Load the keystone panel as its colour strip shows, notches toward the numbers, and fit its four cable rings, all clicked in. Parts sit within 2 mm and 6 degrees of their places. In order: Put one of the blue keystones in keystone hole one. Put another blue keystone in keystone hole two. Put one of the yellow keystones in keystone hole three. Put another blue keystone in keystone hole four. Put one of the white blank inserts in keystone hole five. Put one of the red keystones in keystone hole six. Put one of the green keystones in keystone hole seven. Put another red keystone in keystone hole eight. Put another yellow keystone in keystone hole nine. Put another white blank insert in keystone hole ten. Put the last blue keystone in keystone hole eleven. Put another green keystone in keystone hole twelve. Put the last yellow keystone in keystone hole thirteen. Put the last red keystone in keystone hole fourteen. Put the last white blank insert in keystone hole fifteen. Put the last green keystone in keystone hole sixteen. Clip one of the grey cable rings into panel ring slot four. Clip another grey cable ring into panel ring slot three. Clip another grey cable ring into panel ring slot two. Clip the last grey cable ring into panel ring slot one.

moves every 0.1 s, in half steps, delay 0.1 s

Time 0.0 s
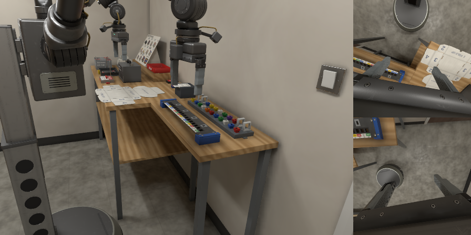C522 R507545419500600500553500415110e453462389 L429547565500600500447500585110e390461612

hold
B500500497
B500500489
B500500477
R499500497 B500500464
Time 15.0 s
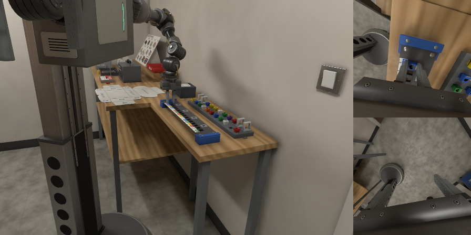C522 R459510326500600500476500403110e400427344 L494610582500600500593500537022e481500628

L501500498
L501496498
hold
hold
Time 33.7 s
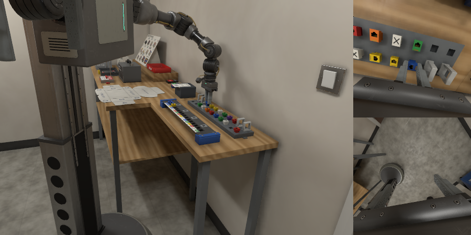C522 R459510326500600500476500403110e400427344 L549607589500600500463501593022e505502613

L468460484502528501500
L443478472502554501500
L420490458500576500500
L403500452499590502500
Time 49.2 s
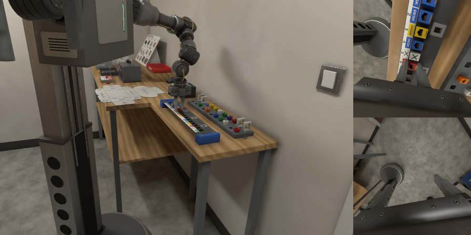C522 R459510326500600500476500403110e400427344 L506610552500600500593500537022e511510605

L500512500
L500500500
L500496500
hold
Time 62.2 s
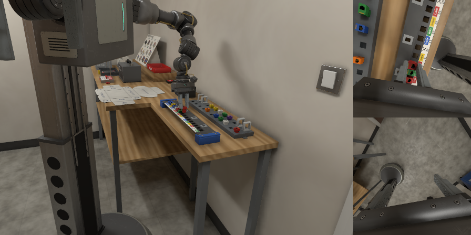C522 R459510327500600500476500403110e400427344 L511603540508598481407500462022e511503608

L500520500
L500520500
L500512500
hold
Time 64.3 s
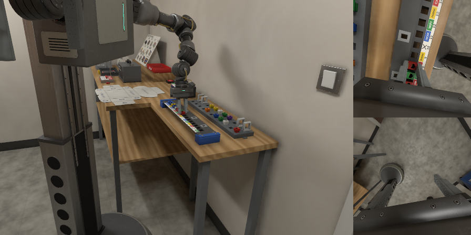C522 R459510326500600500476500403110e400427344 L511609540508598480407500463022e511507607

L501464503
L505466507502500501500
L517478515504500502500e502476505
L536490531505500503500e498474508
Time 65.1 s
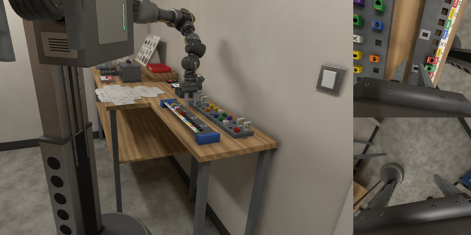C522 R459510326500600500476500403110e400427344 L523603551505599486407499463032e509499610

L585500576512500504500
L585502576513500504500
L584504573512500504500
L575512566510500503500
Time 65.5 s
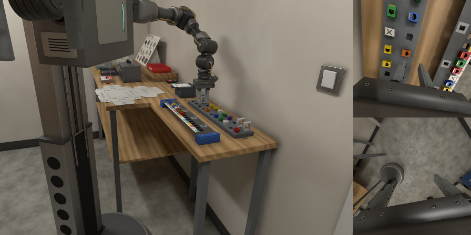C522 R459510326500600500476500403110e400427344 L543603569501600495407499463032e511496609

L562518555510500503500
L543518539
L528514525504500500500
L513508511
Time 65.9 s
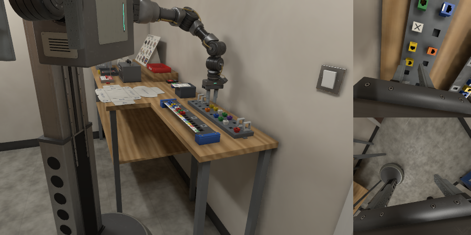C522 R459510326500600500476500403110e400427344 L553607578500600499407499463032e514498605

hold
hold
L497514501
L499526502
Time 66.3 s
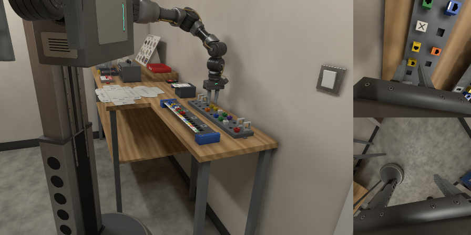C522 R459510326500600500476500403110e400427344 L553608578500600500407500463032e515498605

L500528500
L501518498
L498510499
hold
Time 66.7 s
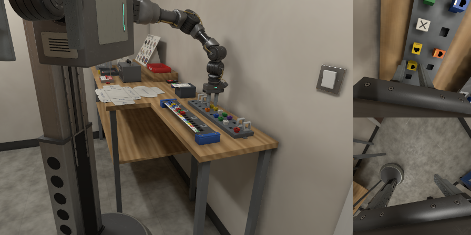C522 R459510326500600500476500403110e400427344 L553612578500600500407500463032e515501603

hold
L500498500500500500480
hold
hold
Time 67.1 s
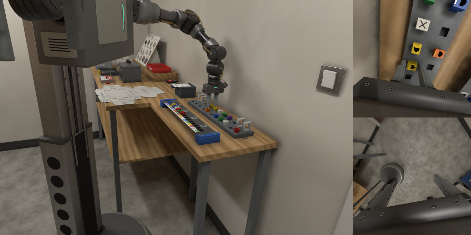C522 R459510326500600500476500403110e400427344 L553612578500600500407500463027e516501603

hold
hold
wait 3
L500474500e497478505
L500448500
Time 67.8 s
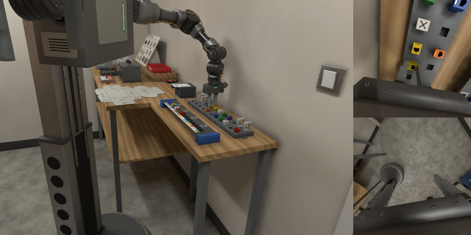C522 R459510326500600500476500403110e400427344 L553611578500600500407500463022e515499604

L493440492
L480448481
L463462462
L450474444
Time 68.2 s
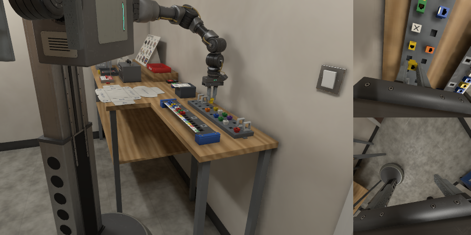C522 R459510326500600500476500403110e400427344 L549600574500600500407500463022e513493607

L435488428
L428496420
L424500415e526504470
L422500415
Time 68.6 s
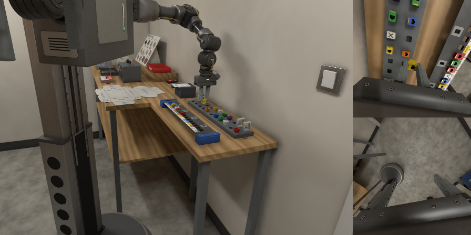C522 R459510326500600500476500403110e400427344 L535598558500600500407500463022e515494604

L422502415
L423506417
L431514423
L439522434
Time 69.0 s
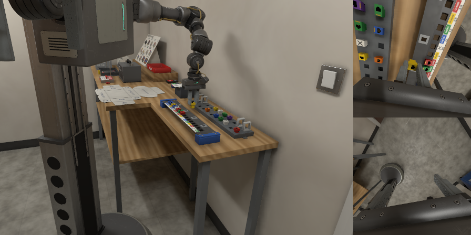C522 R459510326500600500476500403110e400427344 L520599541500600500407500463022e524498593

L456522454
L472520471
L487518487
L496516498
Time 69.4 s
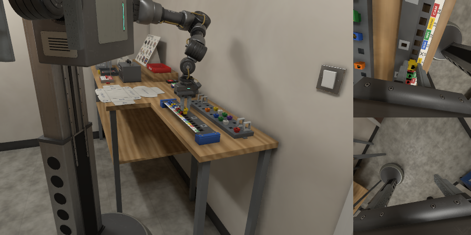C522 R459510326500600500476500403110e400427344 L513604534500600500407500463022e528504585

L499518502e501508494
L500518500
L500512500
L500506500
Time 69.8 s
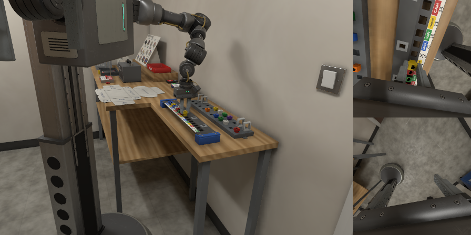C522 R459510326500600500476500403110e400427344 L513607534500600500407500463022e528505584

hold
hold
L499510502
L499522502
L500528500
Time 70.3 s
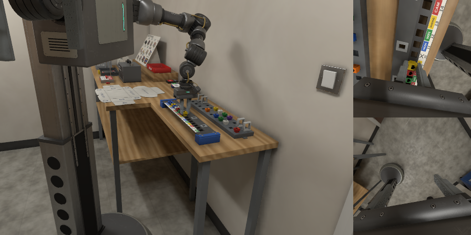C522 R459510326500600500476500403110e400427344 L513609534500600500407500463022e527507584

L500524500
L500510500
L500500500
L500496500
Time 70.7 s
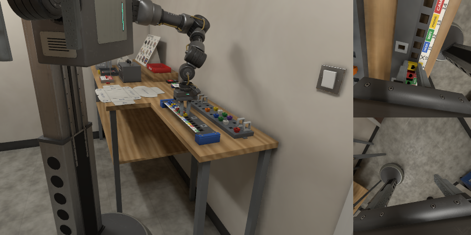C522 R459511326500600500476500403110e400427344 L513610534500600500407500463022e527508584

hold
hold
hold
L500498500500500500510
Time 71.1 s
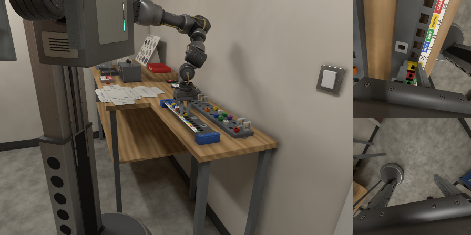C522 R459510326500600500476500403110e400427344 L513610534500600500407500463022e527508584

L500500500
L500498500
L500492500
L499478502
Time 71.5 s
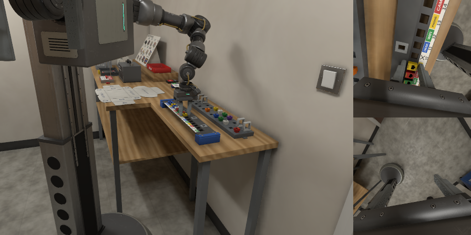C522 R459510326500600500476500403110e400427344 L513610534500600500407500463032e527507584

L501468503
L513470506
L531480513
L558490527
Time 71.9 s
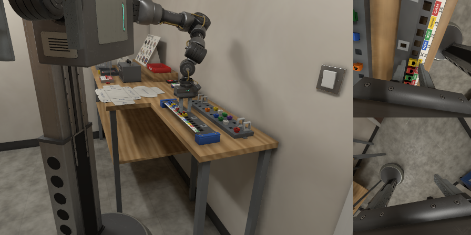C522 R459510326500600500476500403110e400427344 L515604535500600500407500463032e527503587

L583496539
L598500546e486476529
L603502549e491480518
L605502550e496486507
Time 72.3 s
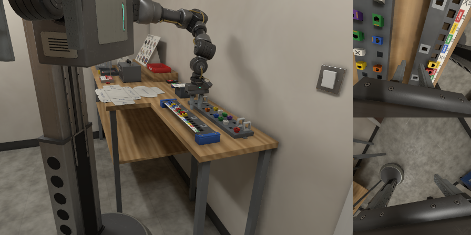C522 R459510327500600500476500403110e400427344 L532603543500600500407500463032e524498593

L603502549
L600508545
L595514542
L571518533
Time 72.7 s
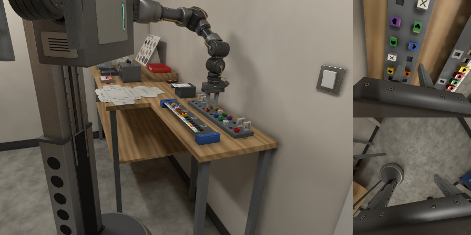C522 R459510326500600500476500403110e400427344 L553605553499600499407499463032e525498591

L545514522
L522508511
hold
hold
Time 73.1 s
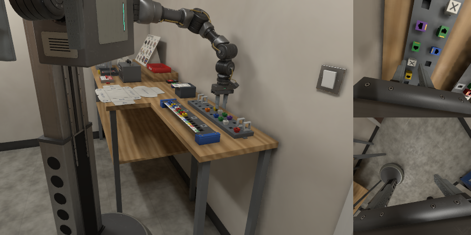C522 R459510326500600500476500403110e400427344 L562607557500600500407499463032e526499589

hold
L500514500
L500526500
L498528499
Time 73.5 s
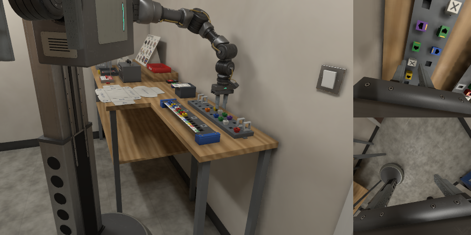C522 R459510326500600500476500403110e400427344 L562609557500600500407500463032e526501588

L500518500
L500510500
hold
hold
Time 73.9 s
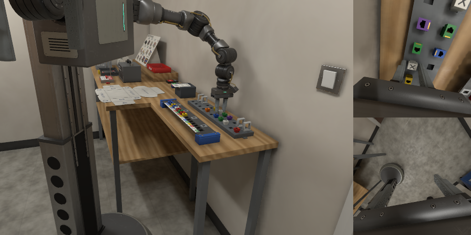C522 R459510326500600500476500403110e400427344 L562612557500600500407500463032e527503587

L500498500500500500480
L500500500
hold
hold
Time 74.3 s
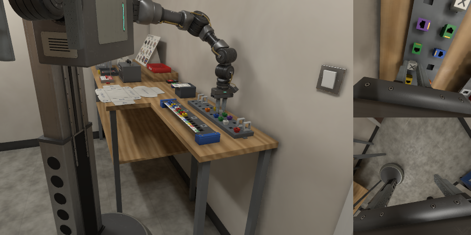C522 R459510326500600500476500403110e400427344 L562612557500600500407500463022e527503587

hold
hold
L500476500
L496452498
L488446492
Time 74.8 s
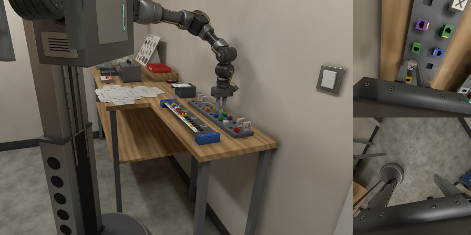C522 R459510326500600500476500403110e400427344 L562607556500600500407500463022e526500589

L470460485
L443476465
L422490450e497492505
L406498442
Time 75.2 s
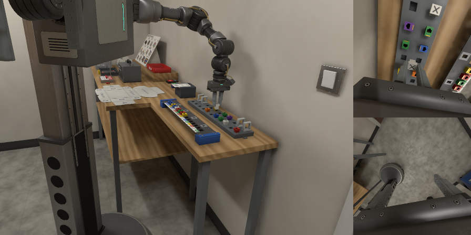C522 R459510326500600500476500403110e400427344 L551602550500600500407500463022e525496592

L400500440
L400502440
L401502438
L405504440
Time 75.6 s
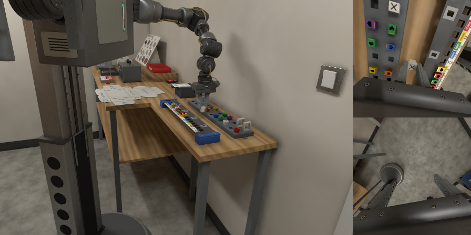C522 R459510326500600500476500403110e400427344 L531602537500600500407500463022e527499588

L411506445
L432506457e521516452
L455506473
L479510488
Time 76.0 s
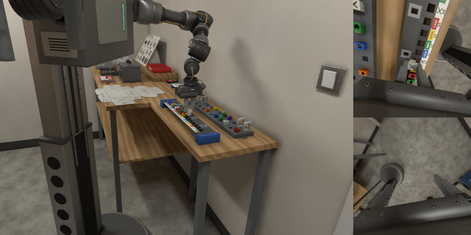C522 R459510326500600500476500403110e400427344 L516603528500600500407500463022e531503579

L493514496
L499518502
L499520502
L502514501
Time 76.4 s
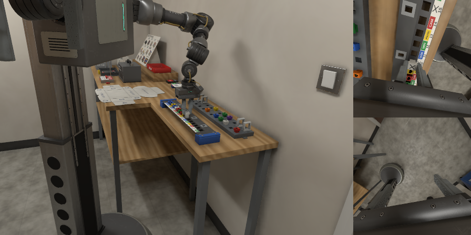C522 R459510327500600500476500403110e400427344 L515606528500600500407500463022e531506578

L500506500
hold
hold
L500510500
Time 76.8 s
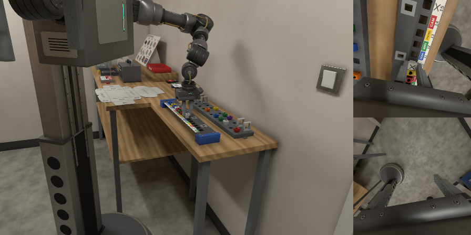C522 R459510326500600500476500403110e400427344 L515607528500600500407500463022e530506578

L500522500
L500528500
L500524500
L500512500
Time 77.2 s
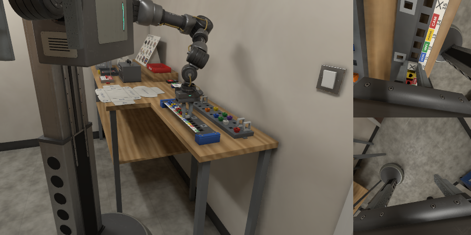C522 R459510326500600500476500403110e400427344 L515610528500600500407500463022e530508578

L500500500
L500498500
hold
hold
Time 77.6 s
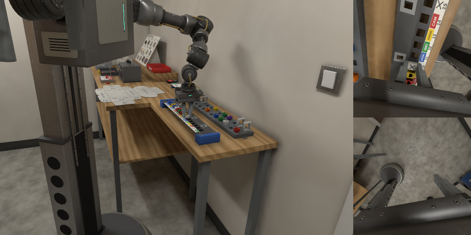C522 R459510326500600500476500403110e400427344 L515610528500600500407500463022e530508578

hold
L500498500500500500510
L500500500
L500498500
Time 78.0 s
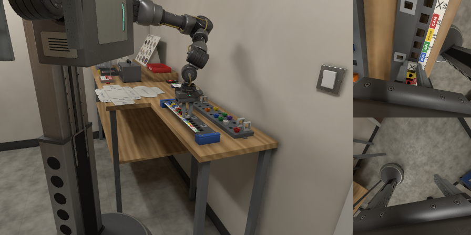C522 R459510326500600500476500403110e400427344 L515610528500600500407500463023e530508578

L500492500
L500478500
L502468501
L513470504
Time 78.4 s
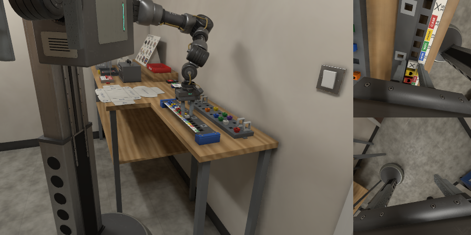C522 R459510326500600500476500403110e400427344 L516606528500600500407500463032e530506579

L530480511
L559490520
L583498530e492474525
L600502536
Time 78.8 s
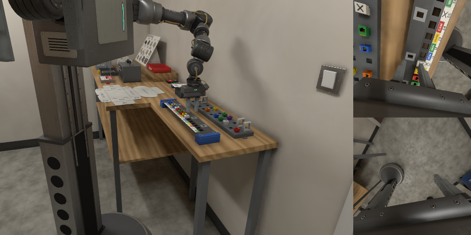C522 R459510326500600500476500403110e400427344 L527603532500600500407500463032e529501583

L605504536
L603508535
L596514532
L571516524
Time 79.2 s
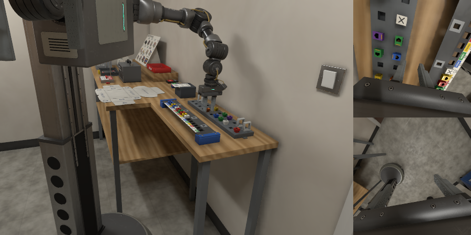C522 R459510326500600500476500403110e400427344 L548605539500600500407499463032e529499584

L546514516
L521508508
L507502504
hold
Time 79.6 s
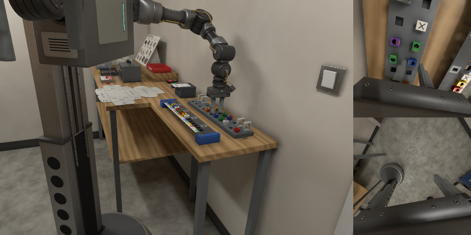C522 R459510326500600500476500403110e400427344 L554607541500600500407500463032e529500583

hold
L498514499
L498526499
L498528499
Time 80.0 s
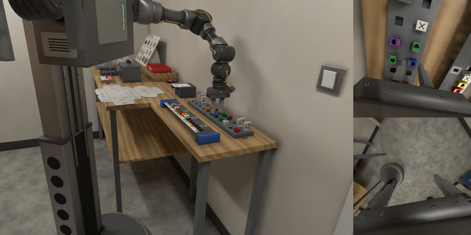C522 R459510326500600500476500403110e400427344 L554609541500600500407500463032e529502582

L500518500
L500510500
hold
hold
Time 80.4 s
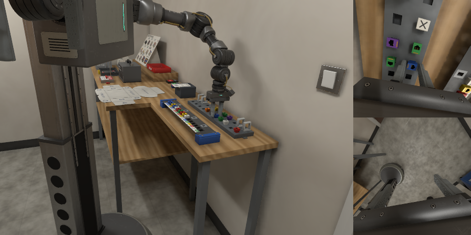C522 R459510326500600500476500403110e400427344 L554612541500600500407500463032e529504582

L500500500500500500480
hold
hold
hold
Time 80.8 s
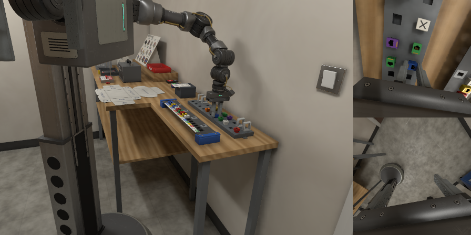C522 R459510326500600500476500403110e400427344 L554612541500600500407500463022e529504582

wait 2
L500474500
L496450498
L486446493
L469462487
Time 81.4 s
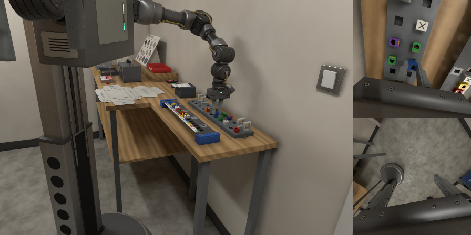C522 R459510326500600500476500403110e400427344 L553606541500600500407500463022e529499584

L445478471
L423492457e505498489
L409498450e510502480
L403500448
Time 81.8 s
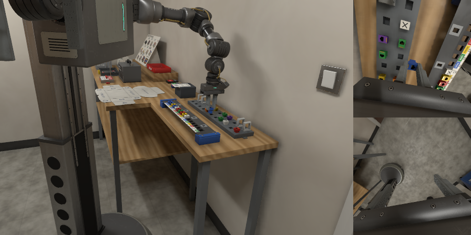C522 R459510326500600500476500403110e400427344 L541602534500600500407500463022e530498583

L402504450
L410508451
L433508465
L456506476
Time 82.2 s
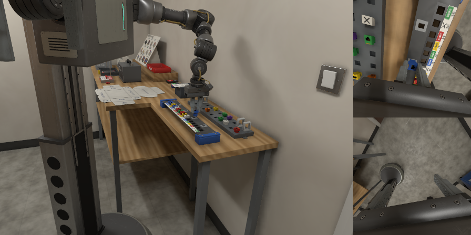C522 R459510326500600500476500403110e400427344 L522603524500600500407500463022e533503574

L478510489
L495514497
L499518502
L499520502
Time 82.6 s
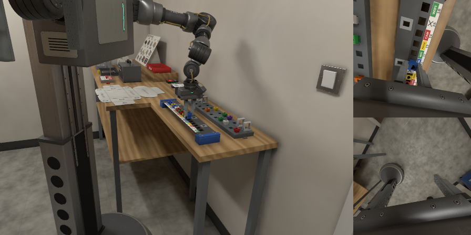C522 R459510326500600500476500403110e400427344 L518605522500600500407500463022e533506572

hold
L500504500
hold
hold
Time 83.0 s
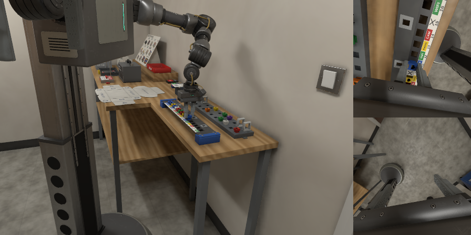C522 R459510326500600500476500403110e400427344 L518607522500600500407500463022e533507572

L500512500
L500524500
L499528502
L500522500
L500510500
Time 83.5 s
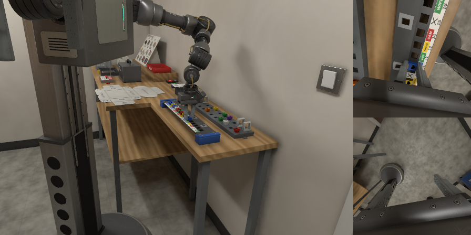C522 R459510326500600500476500403110e400427344 L518610522500600500407500463022e532509572

L500500500
L500496500
hold
hold
